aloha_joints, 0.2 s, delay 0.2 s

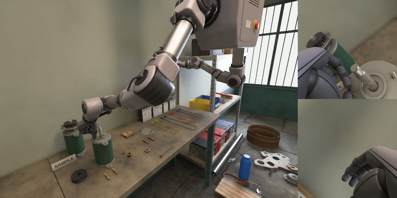R joints -4 11 124 39 -35 -23, 544 -221 428, 71 29 -65, 60 24 76, 36, tips 15 22 124, 23 73 126, 5 73 125, -11 40 66, -27 38 59. L joints -14 44 87 43 -37 3, 400 550 167, 0 0 -100, -100 -7 0, 0, tips 15 -35 109, 22 -55 109, 5 -45 65, -12 -42 57, -28 -39 52. Torso joints 713. Base. Camera -305 738 556, 74 -61 -29, -65 -76 -6
[-0.250, 0.772, 1.517, 0.758, -0.641, 0.044, 0.00, 0.015, -0.035, 0.109, 0.022, -0.055, 0.109, 0.005, -0.045, 0.065, -0.012, -0.042, 0.057, -0.028, -0.039, 0.052, -0.074, 0.199, 2.159, 0.688, -0.613, -0.403, 0.38, 0.015, 0.022, 0.124, 0.023, 0.073, 0.126, 0.005, 0.073, 0.125, -0.011, 0.040, 0.066, -0.027, 0.038, 0.059, 0.713, 0.000, 0.000, 0.000]

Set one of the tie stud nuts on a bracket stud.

[-0.244, 0.760, 1.503, 0.745, -0.637, 0.049, 0.00, 0.016, -0.039, 0.106, 0.022, -0.052, 0.108, 0.005, -0.045, 0.065, -0.011, -0.041, 0.058, -0.027, -0.039, 0.052, -0.074, 0.199, 2.159, 0.688, -0.613, -0.403, 0.38, 0.015, 0.021, 0.124, 0.023, 0.073, 0.126, 0.005, 0.073, 0.125, -0.012, 0.040, 0.065, -0.027, 0.038, 0.059, 0.713, 0.000, 0.000, 0.000]
